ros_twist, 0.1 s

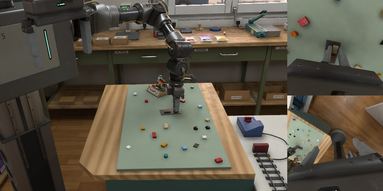R 454 -41 1362, 0 0 -100, 0 -100 0, 110. L 294 572 899, 1 -1 -100, 77 -63 1, 22. Base. Camera 970 -315 1545, -63 63 -46, 72 70 -3

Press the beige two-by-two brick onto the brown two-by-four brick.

right_twist: {linear: {x: 0.000, y: 0.000, z: 0.000}, angular: {x: 0.00, y: 0.00, z: 0.00}}
right_gripper: {position: 0.110}
left_twist: {linear: {x: 0.000, y: -0.002, z: 0.073}, angular: {x: 0.00, y: 0.00, z: 0.00}}
left_gripper: {position: 0.022}
cmd_vel: {linear: {x: 0.000, y: 0.000}, angular: {z: 0.00}}
